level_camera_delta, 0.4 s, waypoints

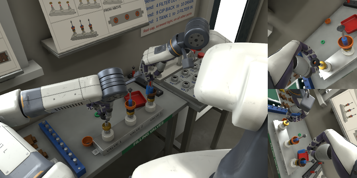R 58 431 628, -7 97 24, -99 -11 13, 0, tips 15 41 124, 24 51 125, 6 53 125, -10 42 60, -21 40 54. L -104 525 543, 0 100 0, 57 0 -82, 23, tips 15 -24 124, 23 -62 125, 6 -62 125, -10 -42 56, -22 -42 51. Base. Camera 1484, 0 61 79, 100 0 0

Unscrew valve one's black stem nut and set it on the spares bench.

R499500500t501504499i499498499m500498499r500500499l500500500 L461529526499556499485t500487497i499506498m500508497r500501501l500500500 B500500500
